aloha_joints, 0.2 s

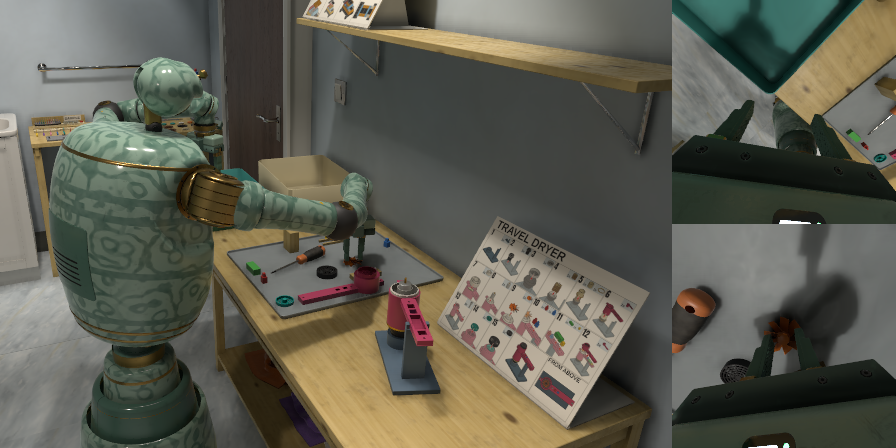R joints 79 21 -72 62 103 -108 16, 611 -168 29, 0 0 -100, 84 -55 0, 30. L joints 107 64 -86 116 139 -121 105, 439 301 210, 0 0 -100, 19 -98 0, 80. Torso joints 275. Base. Camera -628 -1231 792, 68 63 -38, 68 -73 3
[1.870, 1.123, -1.497, 2.032, 2.427, -2.116, 1.834, 0.73, 1.378, 0.360, -1.259, 1.080, 1.792, -1.891, 0.284, 0.27, 0.275, 0.000, 0.000, 0.000]

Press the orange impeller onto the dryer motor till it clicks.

[1.870, 1.122, -1.497, 2.031, 2.428, -2.117, 1.834, 0.73, 1.373, 0.366, -1.256, 1.087, 1.789, -1.881, 0.280, 0.07, 0.274, 0.000, 0.000, 0.000]
